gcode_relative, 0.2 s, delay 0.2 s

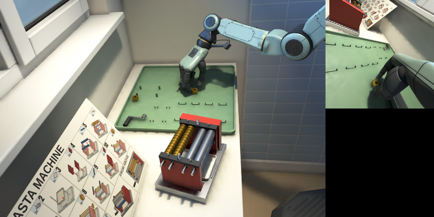R 636 257 48, 0 0 -100, 8 100 0, 18, tips 19 31 149, 20 82 150, 8 53 89, -14 48 80. Base. Camera -211 913 720, 70 -40 -59, -56 -82 -11

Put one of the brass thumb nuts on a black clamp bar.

G91 G1 X0.4 Y0.1 Z-2.7 A0.0 B0.0 C0.0 S6.2
M100 (thumb) 0.1 2.1 0.1
M100 (index) 1.1 -1.7 0.1
